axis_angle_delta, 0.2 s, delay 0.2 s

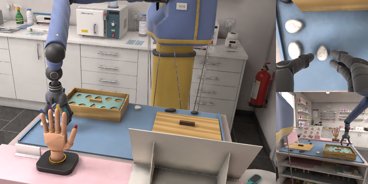R 691 -758 885, 0 0 -100, 34 94 0, 43, tips 0 -33 177, 15 32 178, -15 33 178. Base. Camera 1942 -504 1629, -90 10 -42, 9 99 5

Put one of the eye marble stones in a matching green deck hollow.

position: -0.1 0.0 -1.4; rotation: -0.26 -0.96 -0.10 0.2; gripper: 4.1; thumb: 0.0 0.1 0.0; index: 0.0 -0.2 0.0; middle: 0.0 -0.1 0.0
base: 0.0 0.0 0.0
